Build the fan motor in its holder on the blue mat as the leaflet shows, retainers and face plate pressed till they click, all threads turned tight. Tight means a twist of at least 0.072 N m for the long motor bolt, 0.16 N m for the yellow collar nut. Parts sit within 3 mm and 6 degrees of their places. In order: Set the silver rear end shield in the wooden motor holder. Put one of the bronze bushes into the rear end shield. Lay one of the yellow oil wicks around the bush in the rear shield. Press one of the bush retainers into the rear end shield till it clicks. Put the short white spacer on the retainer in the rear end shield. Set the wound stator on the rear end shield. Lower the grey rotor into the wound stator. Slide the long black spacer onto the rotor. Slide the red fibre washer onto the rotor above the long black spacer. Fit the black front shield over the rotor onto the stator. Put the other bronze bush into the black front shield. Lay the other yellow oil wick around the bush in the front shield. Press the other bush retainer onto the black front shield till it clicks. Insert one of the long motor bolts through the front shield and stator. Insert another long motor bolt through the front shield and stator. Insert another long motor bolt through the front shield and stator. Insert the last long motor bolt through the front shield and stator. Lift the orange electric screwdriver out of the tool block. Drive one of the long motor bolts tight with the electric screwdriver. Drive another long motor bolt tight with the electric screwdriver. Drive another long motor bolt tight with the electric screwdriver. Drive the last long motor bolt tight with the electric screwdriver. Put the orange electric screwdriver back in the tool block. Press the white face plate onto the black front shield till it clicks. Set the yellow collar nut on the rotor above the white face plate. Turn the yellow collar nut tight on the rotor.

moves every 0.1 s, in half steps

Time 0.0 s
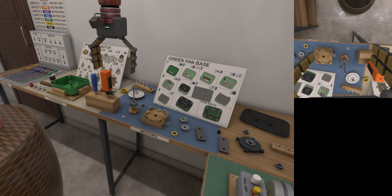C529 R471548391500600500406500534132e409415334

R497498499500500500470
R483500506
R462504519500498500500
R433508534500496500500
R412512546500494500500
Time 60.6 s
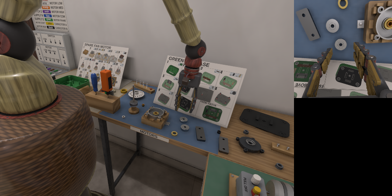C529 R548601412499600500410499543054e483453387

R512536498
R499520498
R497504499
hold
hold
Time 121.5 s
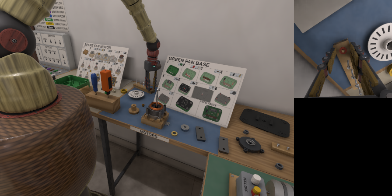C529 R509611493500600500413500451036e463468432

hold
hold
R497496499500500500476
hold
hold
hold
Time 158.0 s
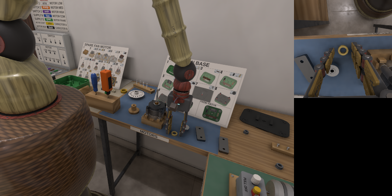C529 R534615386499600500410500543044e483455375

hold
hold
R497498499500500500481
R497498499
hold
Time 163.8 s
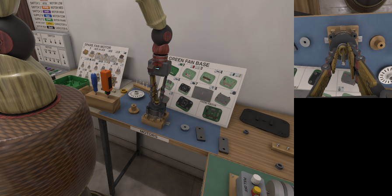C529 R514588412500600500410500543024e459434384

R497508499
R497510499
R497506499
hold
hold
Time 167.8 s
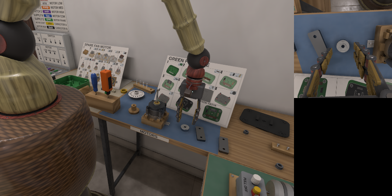C529 R548606396500600500410500543055e485454379

R497508499
R497526497
R497538497
R499538498
R497528499
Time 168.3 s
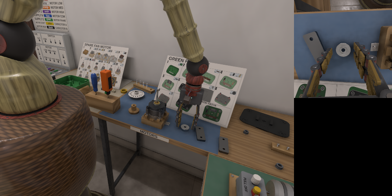C529 R548614395499600500410500543055e488459380

R497516499
R496504499
hold
R497496499
hold
R499498498500500500476
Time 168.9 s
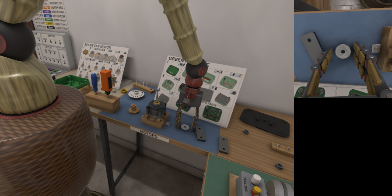C529 R548615395500600500410500543055e489460380

hold
R497496499
hold
hold
hold
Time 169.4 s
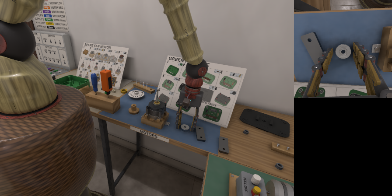C529 R548615395500600500410500543049e489460380

hold
hold
hold
hold
hold
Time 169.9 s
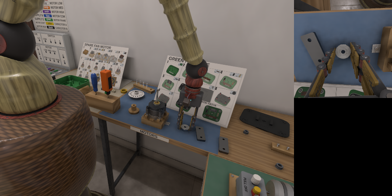C529 R548615395500600500410500543037e489460380

R497496499501500497490
hold
R497496499500500500500
hold
hold
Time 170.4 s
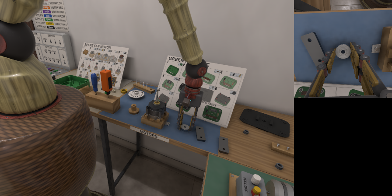C529 R548615395500600500410500543037e489460380

hold
hold
hold
R497476499
R497450499
R496420501
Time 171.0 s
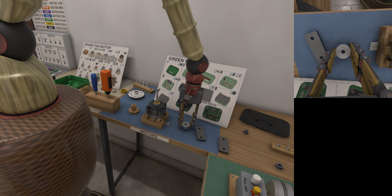C529 R548609395500600500410500543037e487457379

R490404501
R483394506
R474394511
R461398517
R451406524
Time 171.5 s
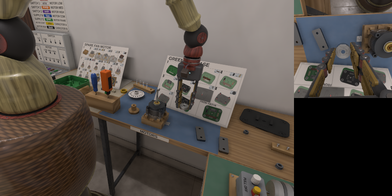C529 R542584398501600500410501543037e473441377

R437416531
R425428535
R416442538
R414452541
R421464536
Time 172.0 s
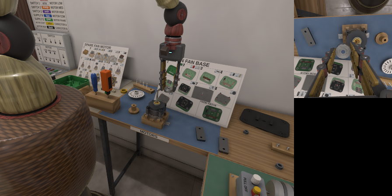C529 R523569408501600500410501543037e455428378

R433474533
R449492523
R463506516
R479508507
hold
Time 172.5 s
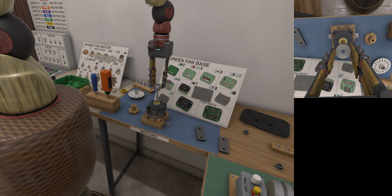C529 R514569412500600500410500543037e448425379

hold
R497496499
hold
R497502499
R497512499
R497518499
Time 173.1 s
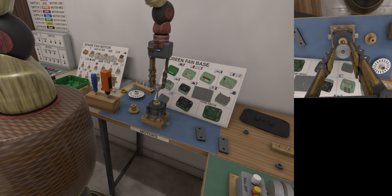C529 R514570412500600500410500543037e449425379

R497518499
R497514499
R497510499
R497508499
R497508499
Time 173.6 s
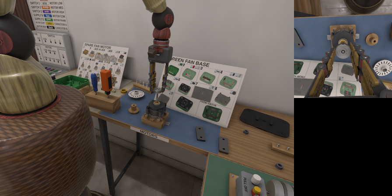C529 R514574412500600500410500543037e451427380

hold
R497500499
hold
hold
R497510499
R497524499
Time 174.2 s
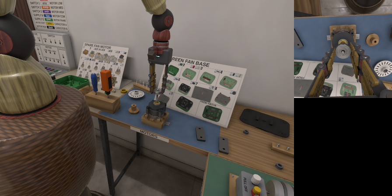C529 R514576412500600500410500543037e452428381

R497536499
R497538499
R497536499
R497528499
R497520499
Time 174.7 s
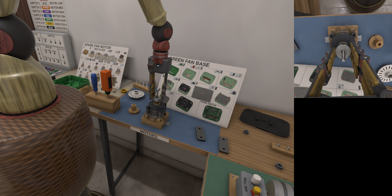C529 R514586412500600500410500543037e457433383

R497512499
R497504499
hold
hold
hold
R497502499
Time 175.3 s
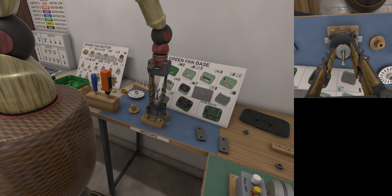C529 R514588412500600500410500543037e458434384

R497506499
R497508499
R497508499
R497508499
R497508499
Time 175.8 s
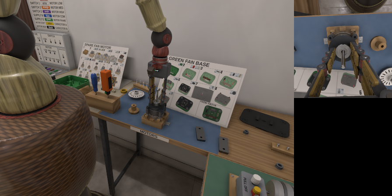C529 R514591412500600500410500543037e460435385

hold
R497496499
hold
hold
hold
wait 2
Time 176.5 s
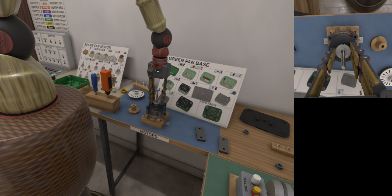C529 R514591412500600500410500543037e460436385

R497496499500500500510
R497496499500500500509
hold
hold
hold
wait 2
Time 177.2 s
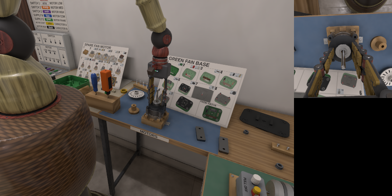C529 R514591412500600500410500543046e460435385

R497496499
hold
hold
R497482499
R497472499
R497474499
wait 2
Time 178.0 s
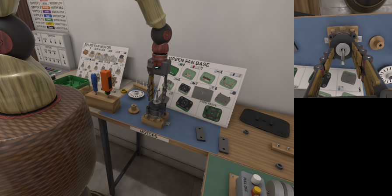C529 R514587412500600500410500543046e458433384

R500498500
hold
R497496499500502500476
hold
hold
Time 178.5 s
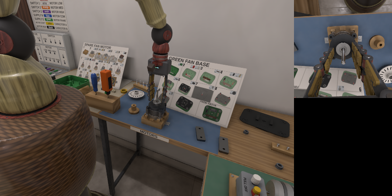C529 R514587412500600500410500544046e458433384

hold
R498498501
hold
hold
hold
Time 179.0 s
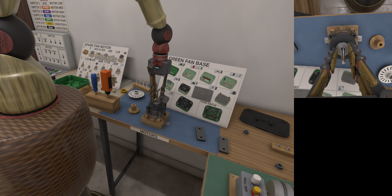C529 R514587412500600500410500544022e458434384

hold
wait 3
R497498499
R497502499
R497506499
R497508499
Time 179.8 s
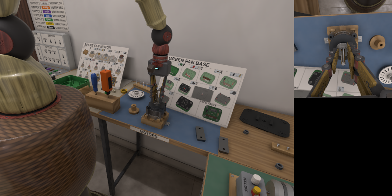C529 R514589412500600500410500544022e459434384

R497508499
R497508499
R497512497
R497516497
R497518497
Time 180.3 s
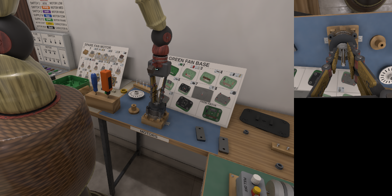C529 R514589412500600500410500544022e460435385

R495518497500498500500
hold
hold
R497492497500500500500
R497464497
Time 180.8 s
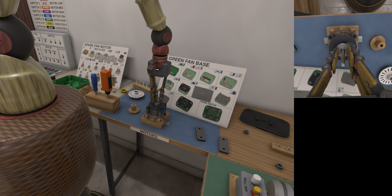C529 R514588412500600500410500544022e459435385

R497422499
R494396502500498500500
R492402528500488500500
R489432556500476500500
R489476590500466500500
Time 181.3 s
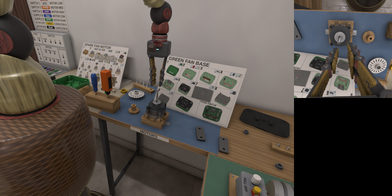C529 R513569420501600500406501533022e449426381

R488514605498462501500
R486534612500460500500
R485536608502460499500
R484538604503460501500
R484538604503460501500
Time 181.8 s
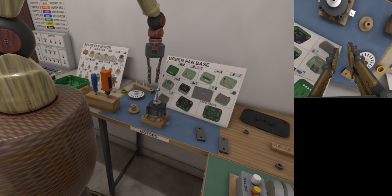C529 R510578447500600499400500500022e453433397

R485540608502460499500
R485540610504460499500
R485542608502460499500
R486540606502460499500
R487540607504460499500
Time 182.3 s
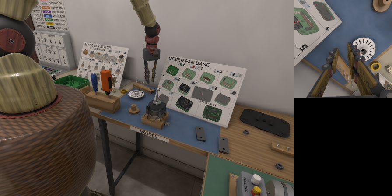C529 R507589475500600499406499465022e456446415

R486540606504460499500
R486536593502464499500
R489530582502470499500
R491520562504476499500
R493514544504482499500
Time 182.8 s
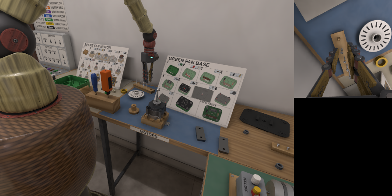C529 R504598496500600499419500441022e457459430

R497504522
R498500507
hold
hold
R497508497
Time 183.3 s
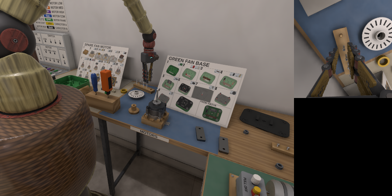C529 R504599498501600500420500440022e457461431

R497518497
R496524495
R499520498
R499514498
R497506499
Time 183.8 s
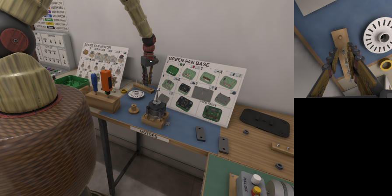C529 R504605497500600500420500440022e458464433

hold
R497496499
hold
R499498498500500500484
hold
hold
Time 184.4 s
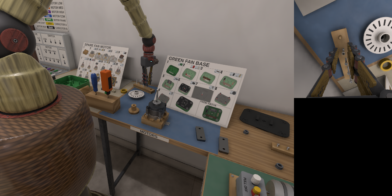C529 R504605497500600500420500440022e458465433

hold
hold
hold
hold
hold
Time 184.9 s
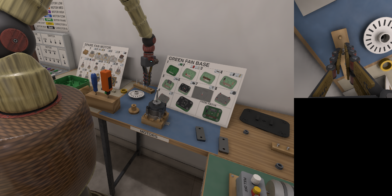C529 R504605497500600500420500440008e458465433

R497496499500500500497
hold
hold
hold
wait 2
R499490498
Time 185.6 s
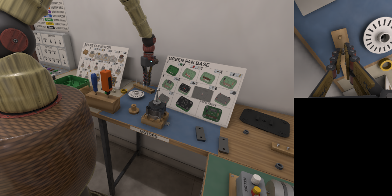C529 R503605497500600500420500440007e458465433

R499484498
R499480498
R497478499
R497476499
R497470499
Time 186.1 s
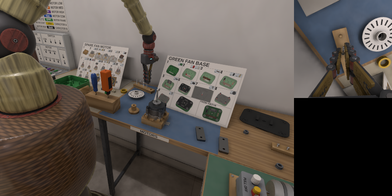C529 R504601498500600500420500440007e457462432

R498460492500504500500
R499446484500510500500
R497442453500520500500
R497444421500530500500
R496456396501536502500
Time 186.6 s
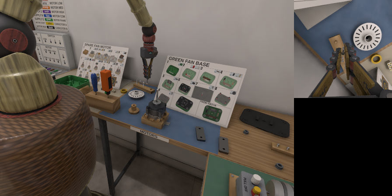C529 R503589489501600500413501450007e455451424

R496464390501538502500
R497474387498538501500
R497478389496538501500
R497480387498536501500
R496480386498538501500
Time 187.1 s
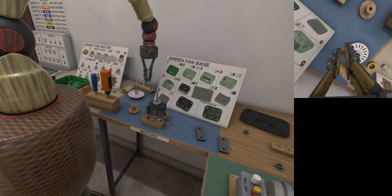C529 R503582458500600501401500484007e452438406

R496480386498538501500
R496480386498538501500
R496480386498538501500
R497480387498538501500
R495482388496536501500
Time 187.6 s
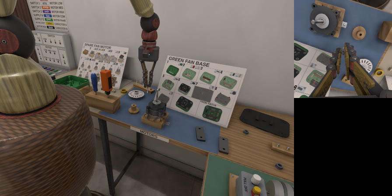C529 R503578433500600502401500514007e448429390

R496486390496536501500
R497492400497534499500
R497498415497528499500
R497508438498522501500
R497514459498516501500
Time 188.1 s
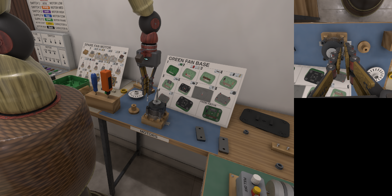C529 R502578408500600501409499542007e445425378

R498512480
hold
hold
hold
R497500499497500499500
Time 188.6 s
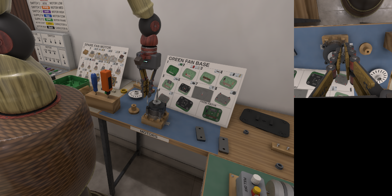C529 R502579407500600500410500543007e446426378

R498504501497500497500
R498508501499500496500
R497508499499500496500
R497508499
R497506499
